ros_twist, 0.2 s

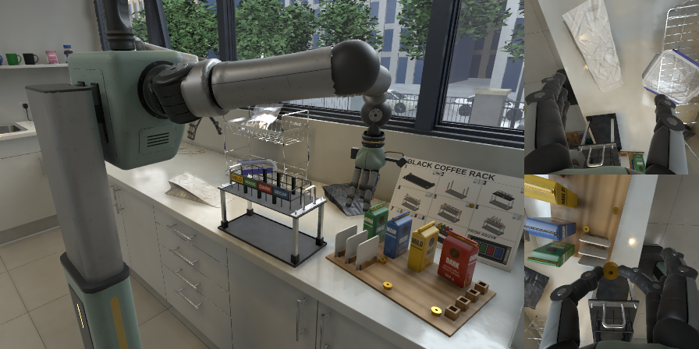R 497 -471 279, 0 0 -100, -99 -14 0, 18, tips 0 -20 144, 23 78 145, 0 16 146, -23 84 143. L 576 415 310, 0 0 -100, 98 -20 0, 126, tips 0 76 145, 23 -74 147, 0 -74 147, -23 -74 147. Base. Camera -325 -874 661, 66 67 -34, 71 -71 -2

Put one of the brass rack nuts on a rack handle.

right_twist: {linear: {x: -0.030, y: 0.163, z: 0.081}, angular: {x: 0.01, y: 0.00, z: 0.36}}
right_gripper: {position: 0.004}
right_thumb: {thumb_x: 0.000, thumb_y: 0.000, thumb_z: 0.000}
right_index: {index_x: 0.000, index_y: 0.000, index_z: 0.000}
right_middle: {middle_x: 0.000, middle_y: 0.000, middle_z: 0.000}
right_ring: {ring_x: 0.000, ring_y: 0.000, ring_z: 0.000}
left_twist: {linear: {x: 0.000, y: 0.000, z: 0.000}, angular: {x: 0.00, y: 0.00, z: 0.00}}
left_gripper: {position: 0.126}
left_thumb: {thumb_x: 0.000, thumb_y: 0.000, thumb_z: 0.000}
left_index: {index_x: 0.000, index_y: 0.000, index_z: 0.000}
left_middle: {middle_x: 0.000, middle_y: 0.000, middle_z: 0.000}
left_ring: {ring_x: 0.000, ring_y: 0.000, ring_z: 0.000}
cmd_vel: {linear: {x: 0.000, y: 0.000}, angular: {z: 0.00}}
